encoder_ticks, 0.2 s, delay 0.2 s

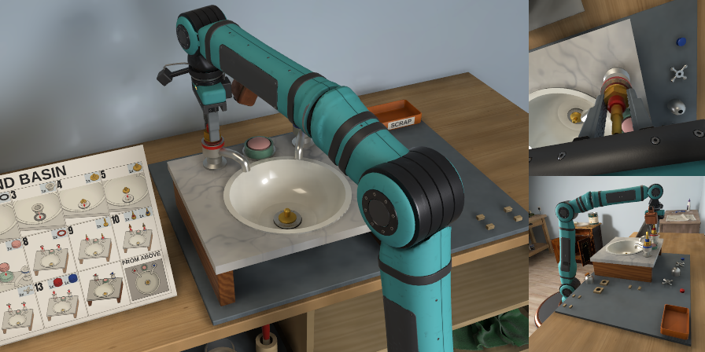R joints -22 6 81 0 93 109, 668 241 212, 0 0 -100, 100 5 0, 30. Camera -496 402 924, 79 -18 -58, -25 -97 -3
1802,2114,2974,2047,3102,3283,30

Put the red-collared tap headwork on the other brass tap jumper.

1802,2115,2973,2047,3103,3897,15
